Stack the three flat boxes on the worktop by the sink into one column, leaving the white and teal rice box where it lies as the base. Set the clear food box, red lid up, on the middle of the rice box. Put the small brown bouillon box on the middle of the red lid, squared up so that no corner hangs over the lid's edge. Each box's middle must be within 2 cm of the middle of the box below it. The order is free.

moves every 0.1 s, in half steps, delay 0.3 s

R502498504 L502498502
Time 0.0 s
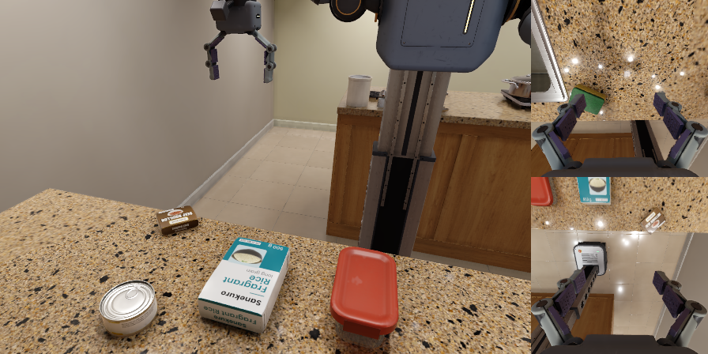C526 R488529421500600500405500531106e493452500 L615580321500600500405500532106e641532398

hold
R500498504
R496498502498500500500
R490500503496502498500
R482500504494502497500
R476504504494504497500
R470508505492504495500
R466512505492506495500
R462518503491506493500
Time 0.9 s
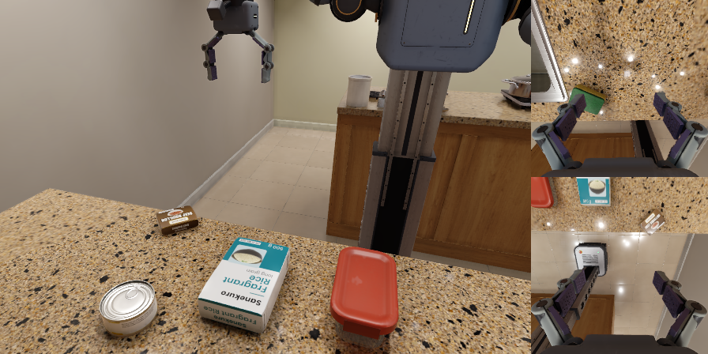C526 R486530421501600498405501532106e491457502 L615580321500600500405500532106e640532398

R460526505491506493500
R460534505491508491500
R462544507491508489500
R464554507493510487500e486620505
R472566506495510484500e492628499
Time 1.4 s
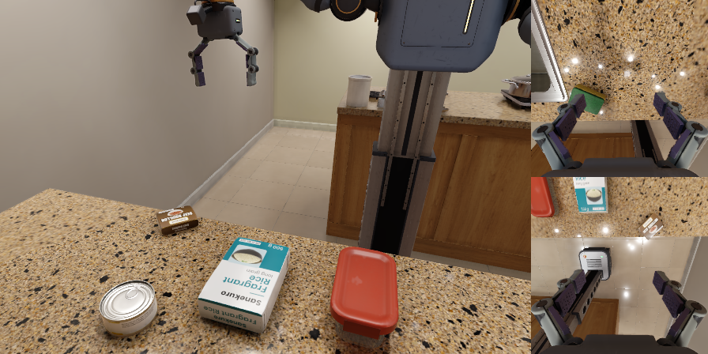C526 R478533421506600492407508535106e486473506 L615580321500600500405500532106e640532398

R482578504496510482500
R496590498498510480500
R511600493500508478500
R531608485502506476500
R548612476504504474500
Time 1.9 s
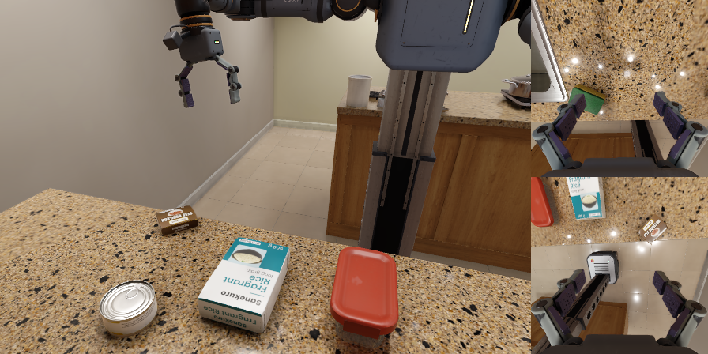C526 R471545420516598487411520541106e485498506 L615580321500600500405500532106e641532398

R563614462504504474500
R572612448504502478500
R576610429505502486500
R576602409504502496500
R575590391503504506500
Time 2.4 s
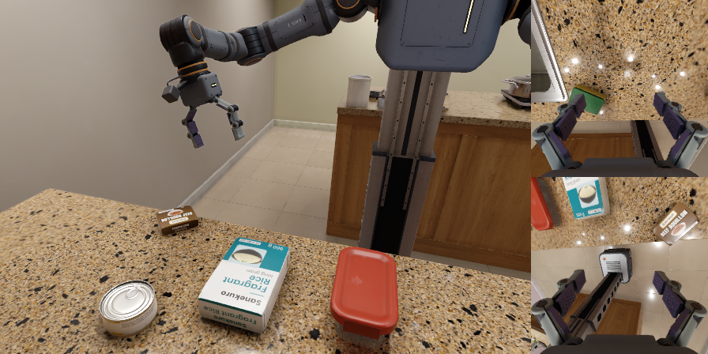C526 R476565417531594487417533544106e490522499 L615580321500600500405500532106e641532398

R573576375502504518500
R573558365500502526500 L504498504
R574540363501500530500
R581520365501498532500
R591502372501496532500
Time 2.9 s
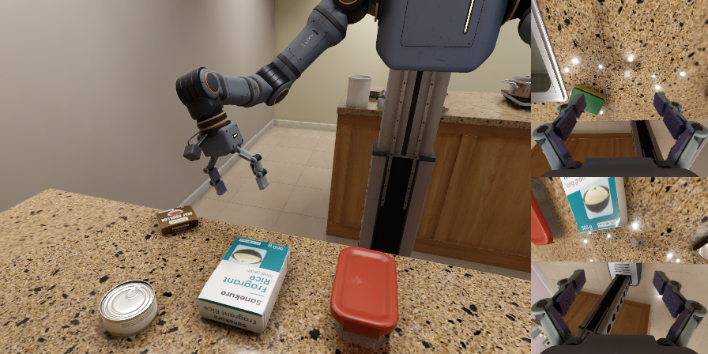C526 R491587397533594489419534547106e511546472 L615580321500600500405500532106e640532398

R600486381501492532500
R609474392500488528500
R614466406502486526500
R618462422502486520500
R615460436503486516500
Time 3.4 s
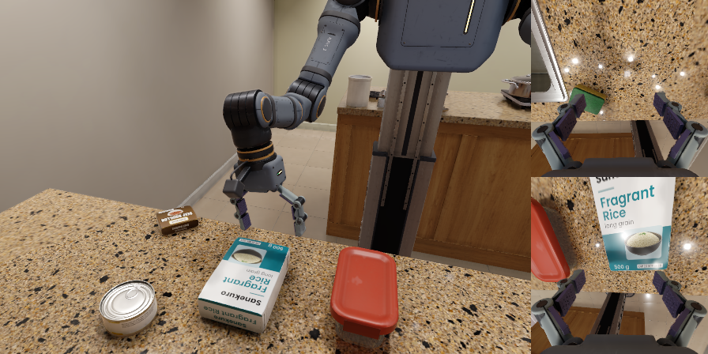C526 R507590371514599491412517545106e533546449 L615580321500600500405500532106e641533399

R608460450503486514500
R597462461503486512500
R584466473503488510500
R569470480503490506500
R551478488
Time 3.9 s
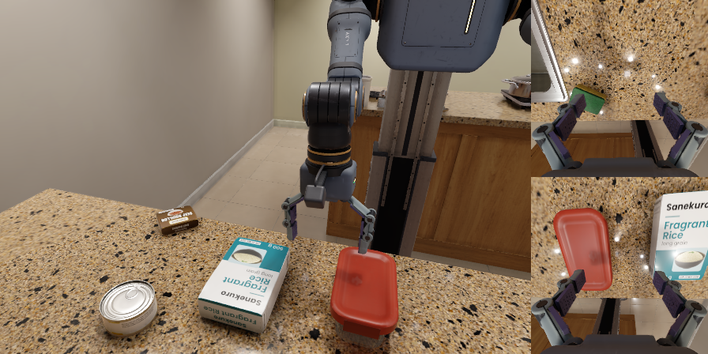C526 R530584356503600495407504536106e550541436 L615581321500600500405500532106e641533399

R534484493500496502500
hold
hold
hold
hold
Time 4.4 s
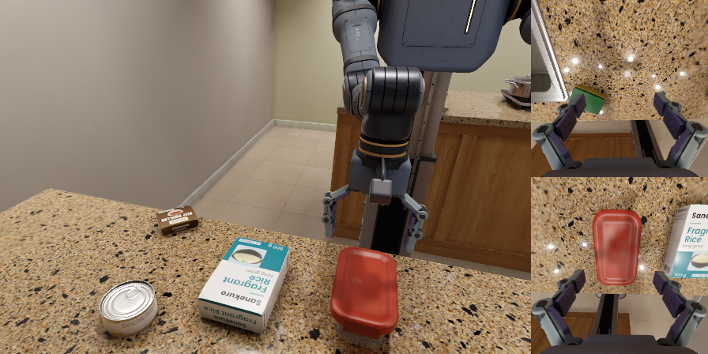C526 R541579352499600496405500531106e558537433 L615581321500600500405500532106e641532399

hold
hold
R500498504
R501496506
hold
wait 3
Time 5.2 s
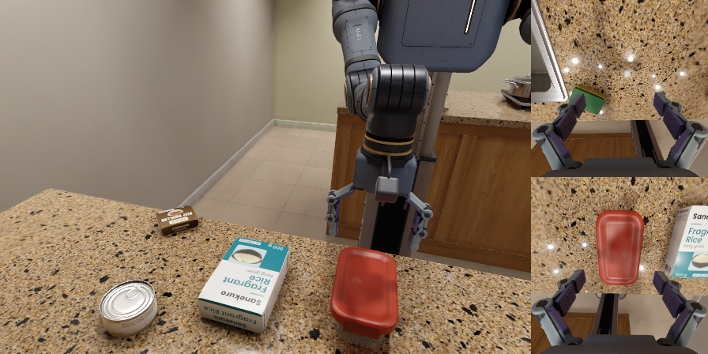C526 R542579352499600496405500531106e558538433 L615580321500600500405500532106e641532398

R500526502
R502554500
R502580500
R502590498
R500586500
R500578500
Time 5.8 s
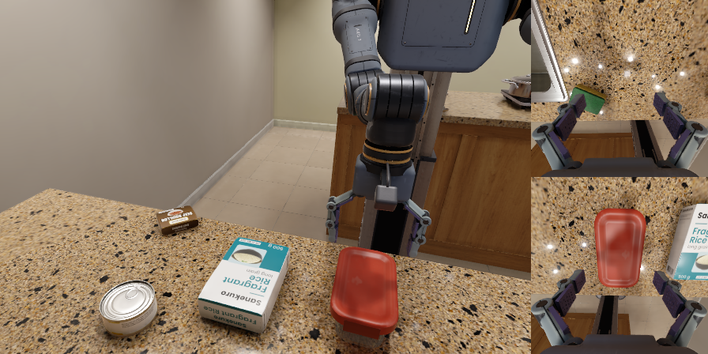C526 R542583352499600496405500531106e558538434 L615580321500600500405500532106e641532398

R498560500
R498546502
R498526502
hold
R500502504
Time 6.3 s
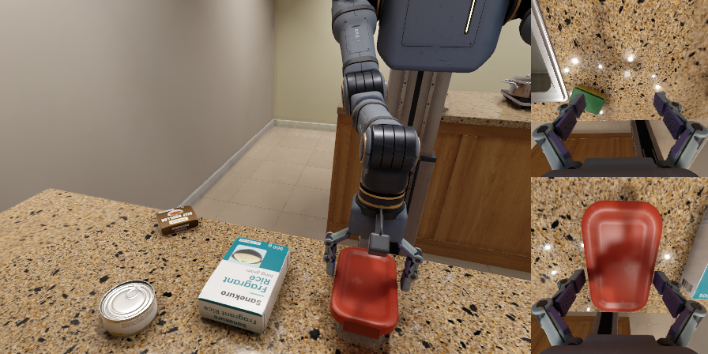C526 R542600351499600496405500531106e556538434 L615580321500600500405500532106e641533399

R500498504500500500483
hold
hold
hold
hold
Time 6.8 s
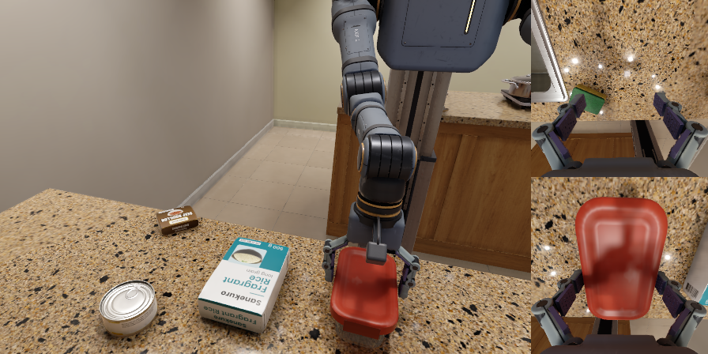C526 R542602351499600496405500531100e556538434 L615580321500600500405500532106e641533398

hold
R500498504500500500492
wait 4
R488478505
R473456508
R447432513
R424420521
R402424527
R388432530500498500500
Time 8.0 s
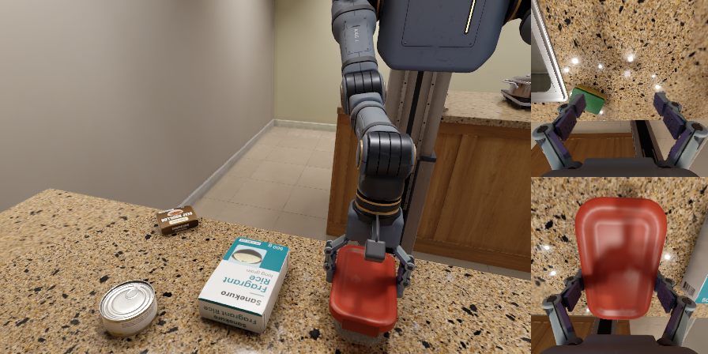C526 R540598351499600496405500531096e555539435 L615581321500600500405500532106e641532398

R380448532
R376462533
R375478535500498502500
R377492535
R388504532
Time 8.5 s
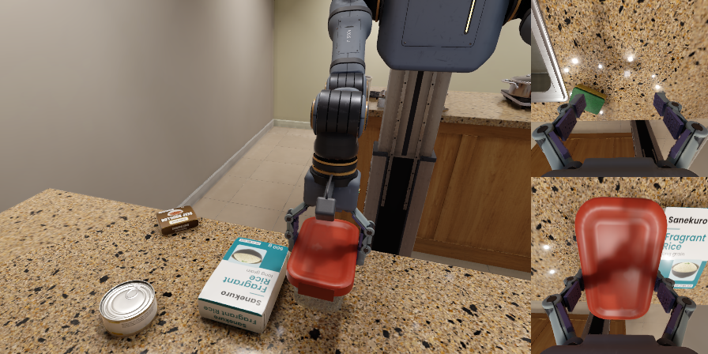C526 R520586356499600496405500530096e542539437 L615580321500600500405500532106e641533398

R406512528
R430518522
R453520516
R475514510
hold
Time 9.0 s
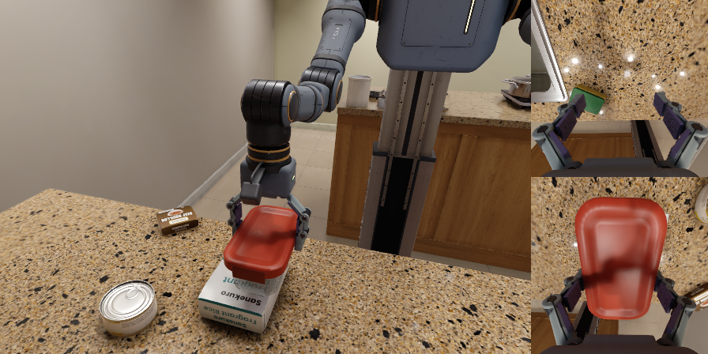C526 R498585362499600496405500530096e530536439 L615580321500600500405500532106e641533399

hold
hold
hold
hold
hold
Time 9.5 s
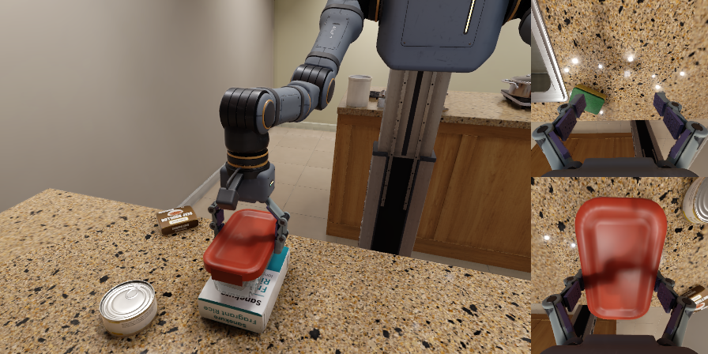C526 R493588363498600496405500530096e528536440 L615580321500600500405500532106e641533399

hold
R504496502
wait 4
R502498504
R502502504
R502506504
R502508504
R502508504
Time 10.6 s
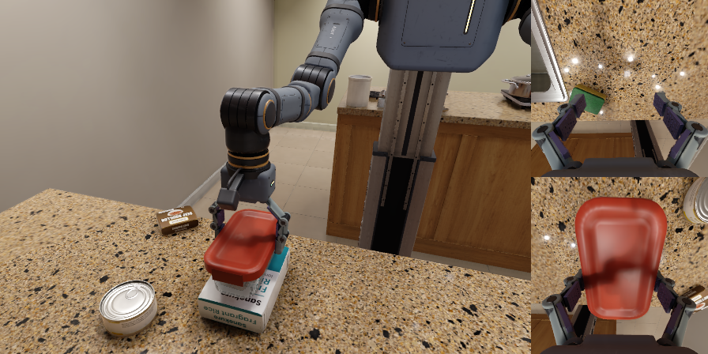C526 R493588363498600496405500530096e528536440 L615580321500600500405500532106e641533399

R502508502
R502508502
R502496504
hold
hold
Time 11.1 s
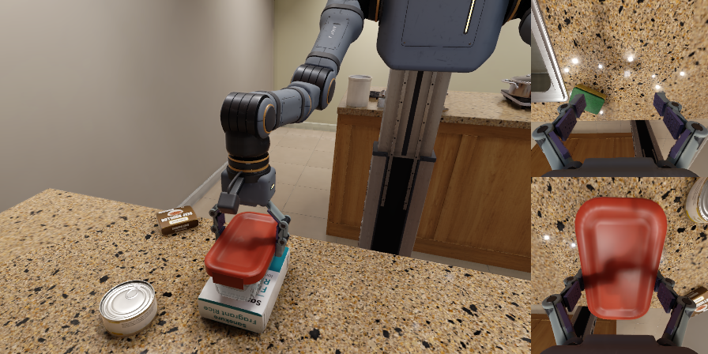C526 R493590363499600496405500530096e528536440 L615580321500600500405500532106e641532398

hold
hold
hold
R502496502500500500510
hold
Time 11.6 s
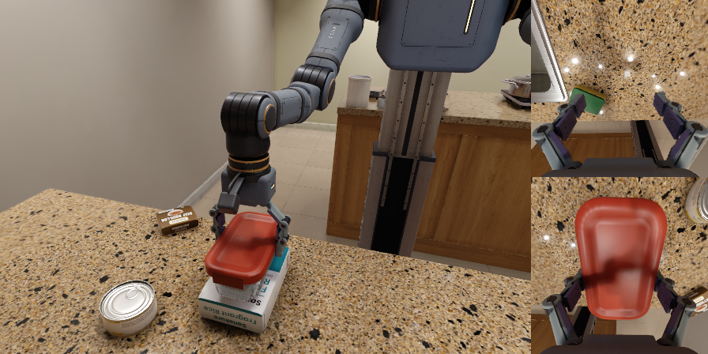C526 R493590363498600496405500530096e528536440 L615580321500600500405500532106e641533398

hold
hold
R500484504
R500460504
R489440515500504500500
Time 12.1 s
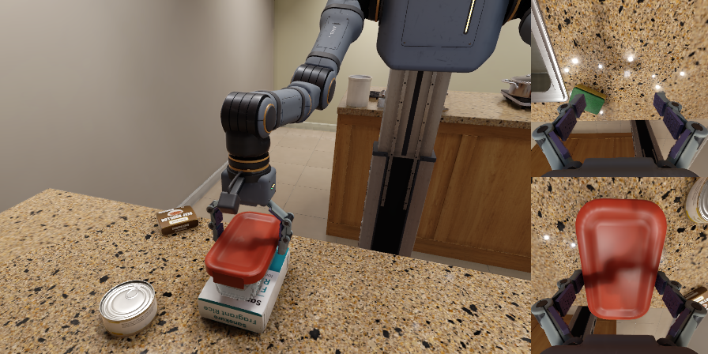C526 R493589363498600496405500530106e528536440 L615580321500600500405500532106e641533398

R471432535500512500500
R447440559500524500486
R427454581500536500500
R414472596500542498500
R409486604500546498500
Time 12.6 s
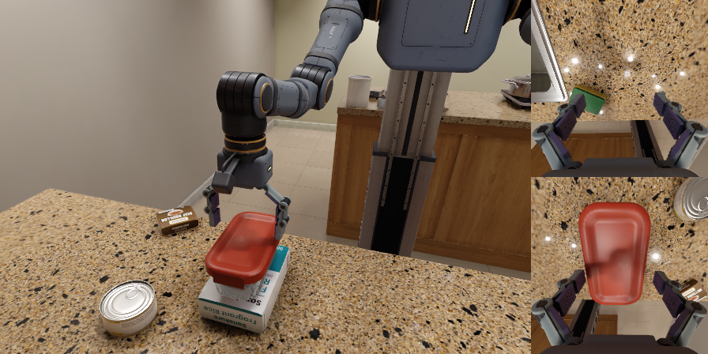C526 R490580366498600496406499534106e525537442 L615581321500600500405500532106e641533398

R409500606500546498500
R411510606502548500500
R413522606502548500500
R415530604502548500500
R417538604500548500500
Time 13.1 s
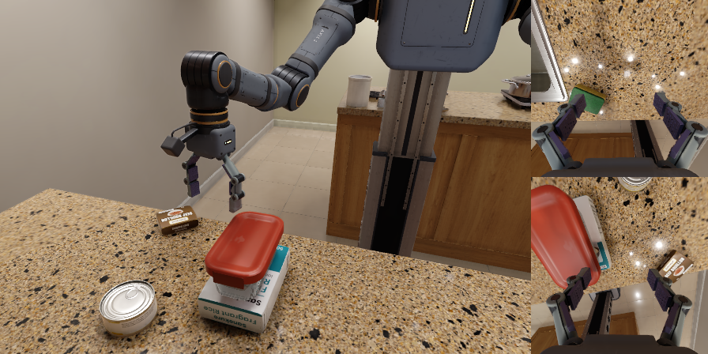C526 R472578385498600496421501561092e512539457 L615580321500600500405500532106e641532398

R418546599500546500500
R426550593500544500500
R437550580500538500500
R449544563500528502500
R464538545500518502500
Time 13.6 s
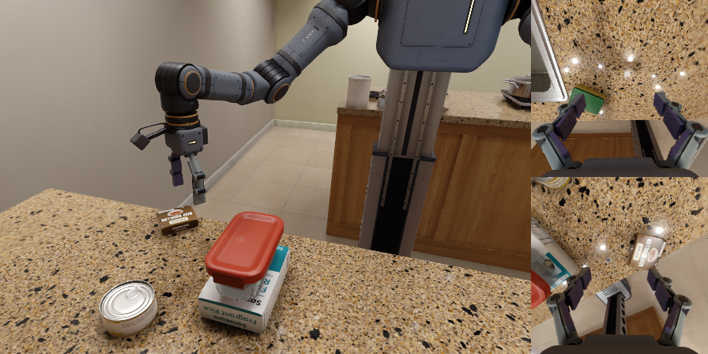C526 R455586405497600497444501583092e503538474 L615580321500600500405500532106e641532398

R477526530
R489514517
hold
hold
hold
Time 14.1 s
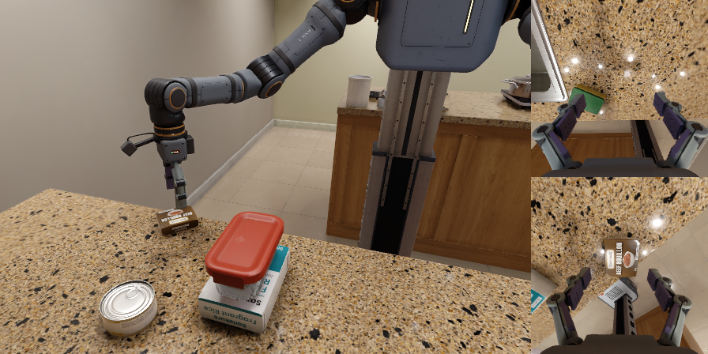C526 R448593414496600498455500590092e500537480 L615580321500600500405500532106e641532398

hold
R502522502
R500546502
R500564502
R498564500
R500556500
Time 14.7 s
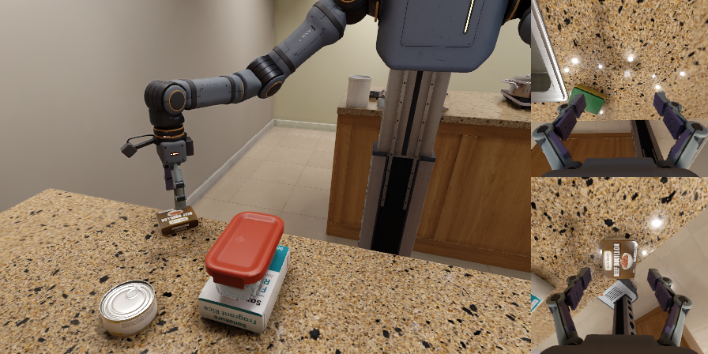C526 R447596414496600498455500589092e501537479 L615580321500600500405500532106e641532398

R500542500
R502526500
hold
hold
R504498502500500500474
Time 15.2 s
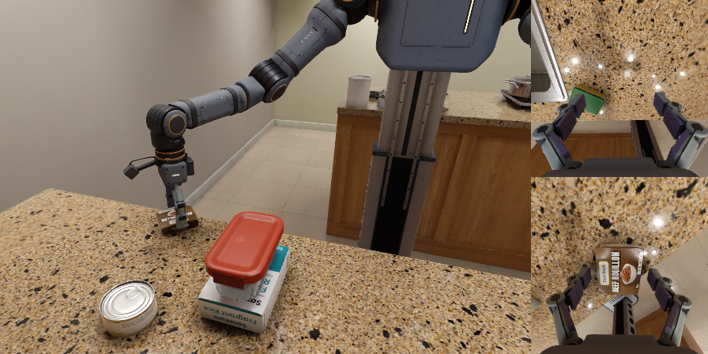C526 R447607414497600498455500589092e503539475 L615580321500600500405500532106e641532398

hold
hold
hold
hold
hold
hold
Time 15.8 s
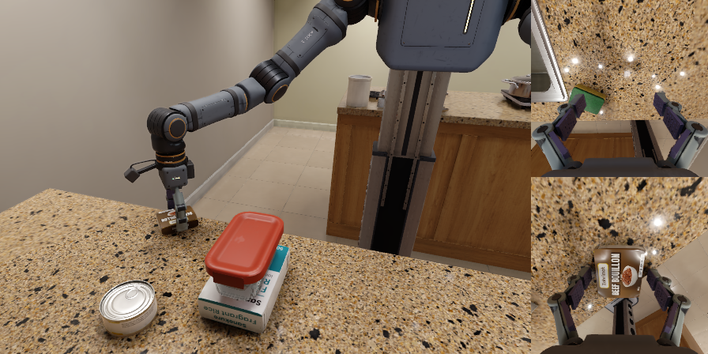C526 R447608414497600498455500590088e504539475 L615580321500600500405500532106e641532398

hold
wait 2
R511474493500498500500
R520448480500496500500
R537418461498484502500
R549402446500470500500
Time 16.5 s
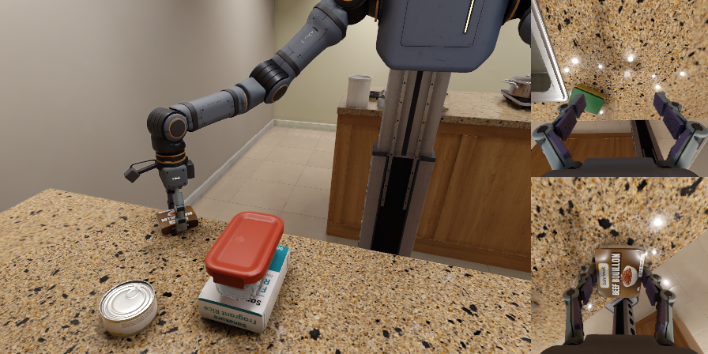C526 R447608414497600498455500589071e504539475 L615580321500600500405500532106e641532398

R560396433500458500500
R568396424500454500500
R573402417500452500500
R577408413500452500500
R581418411500450500500
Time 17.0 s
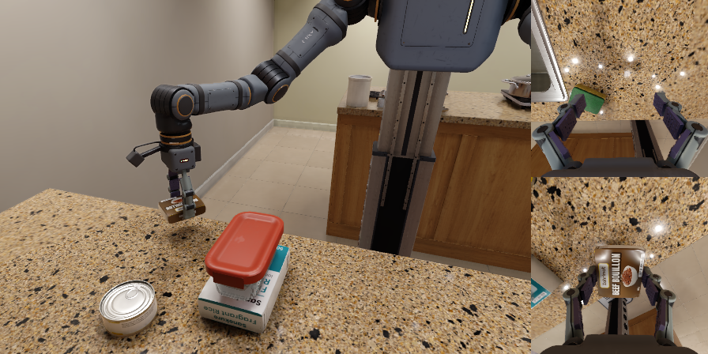C526 R455591403496600497439500579071e505539471 L615580321500600500405500532106e641532398

R584426406500450500500
R590440404500450500500
R594452400500450500500
R595470397498452500500
R594486400498456500500
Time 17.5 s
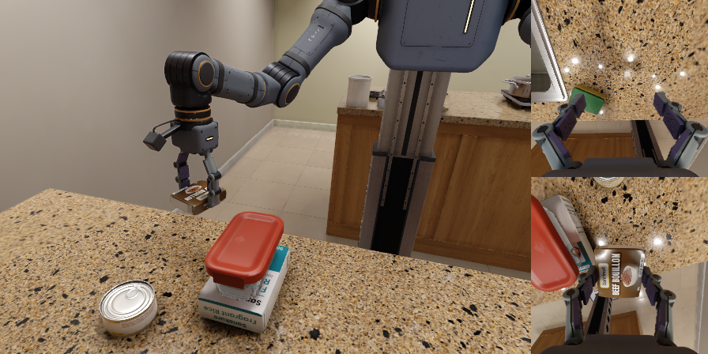C526 R471575385498600497416500555071e512538456 L615580321500600500405500532106e641532398

R586506408498470500500
R576520423498482500500
R555526443
R539528462
R521518482
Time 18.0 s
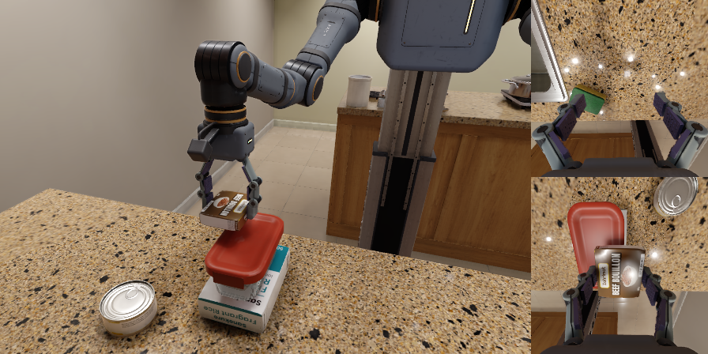C526 R488574365499600496405500531071e523533440 L615580321500600500405500532106e641533399

hold
R504502500
hold
hold
hold
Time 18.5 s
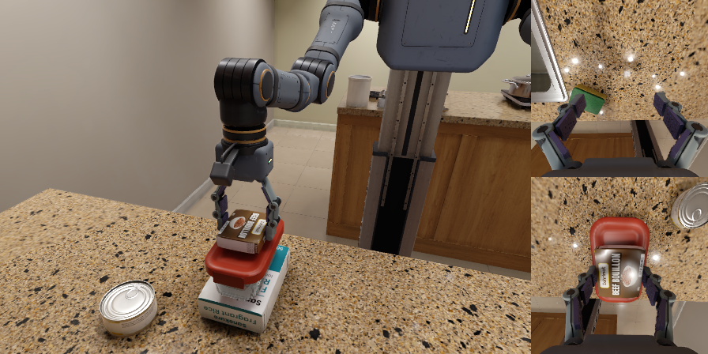C526 R492578360499600495405500530071e527532437 L615580321500600500405500532106e641533399

R502498504
R502500504
R502504504
R502508504
R502508504
R502508504
R502508504
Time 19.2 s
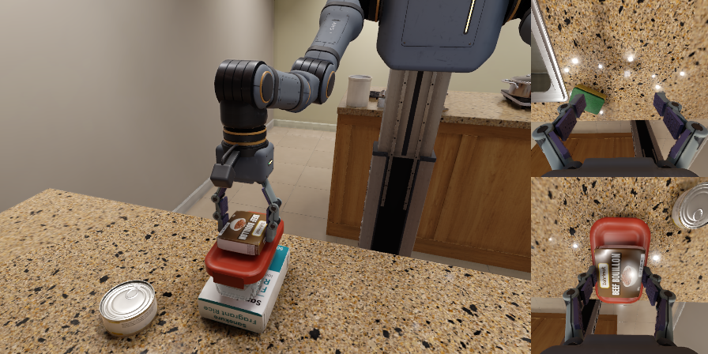C526 R492578360499600495405500530071e527532437 L615580321500600500405500532106e641533399

R502508504
R502496504
hold
hold
hold
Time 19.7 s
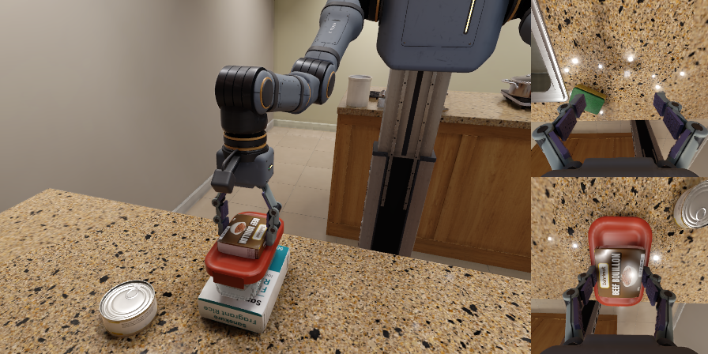C526 R492580360499600496405500530071e527532437 L615580321500600500405500532106e641533399

hold
hold
R502498504500500500521
hold
R500498502
hold
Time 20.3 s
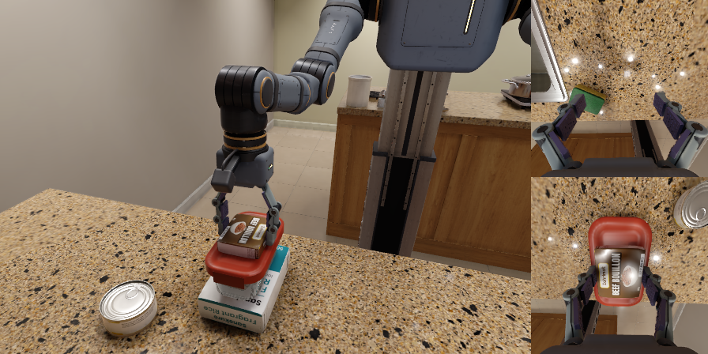C526 R492580360499600495405500530071e527532437 L615580321500600500405500532106e641533399

hold
hold
R502496504
R502478504
R502452504
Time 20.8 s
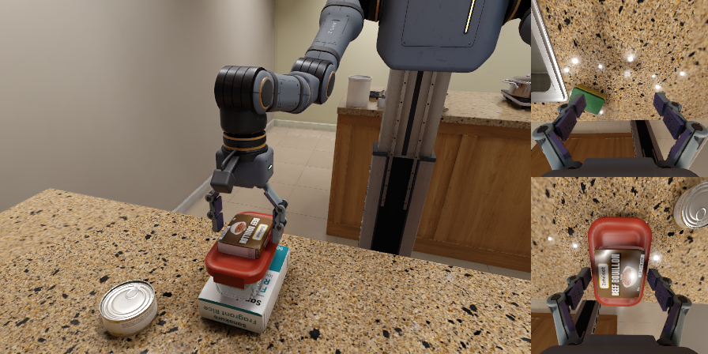C526 R492580360499600496405500530092e527532437 L615580321500600500405500532106e641533399

R508422517492500503500
R517404535480500506500
R527402558473500508500
R532410573467500511500
R535428577471500509500
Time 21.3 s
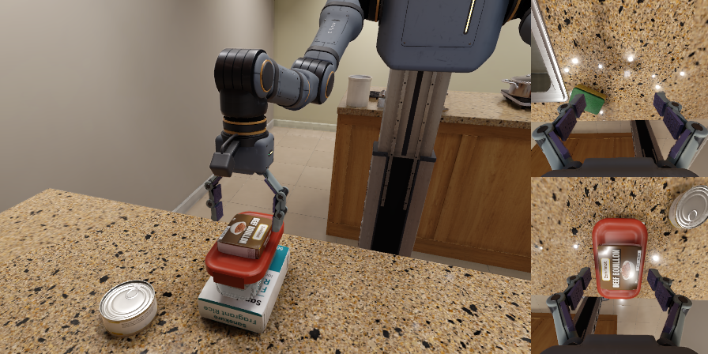C526 R493573361498600494405500530092e527532437 L615581321500600500405500532106e641533399

R532446569475500508500
R524464550484500503500
hold
hold
R502498504500500500500
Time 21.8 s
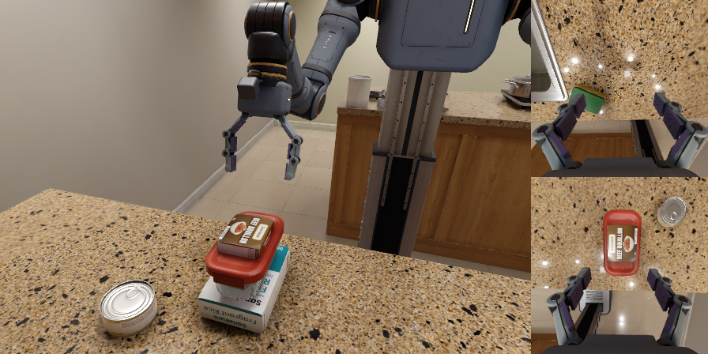C526 R499557374491596472405500530092e525547455 L615580321500600500405500532106e641532398

R502498504
R502498504
hold
hold
hold
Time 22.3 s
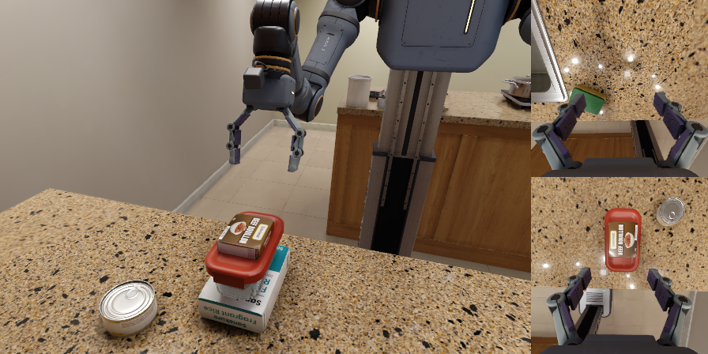C526 R499556375491595471405500530092e525547456 L615580321500600500405500532106e641532398

hold
hold
hold
hold
hold
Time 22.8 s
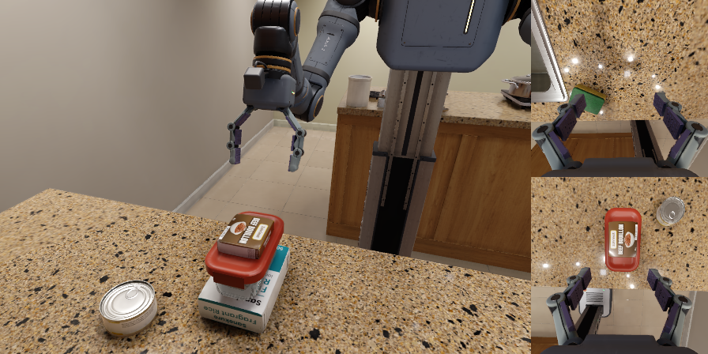C526 R499556375491595471405500531092e525547456 L615580321500600500405500532106e641532398

hold
hold
hold
hold
hold
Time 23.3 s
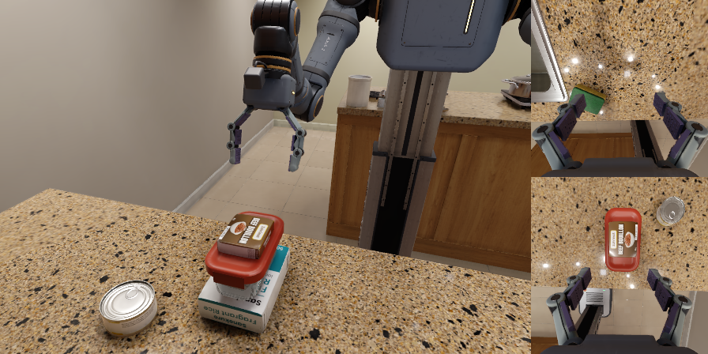C526 R500556375491595471405500530092e525547456 L615580321500600500405500532106e641532398

done
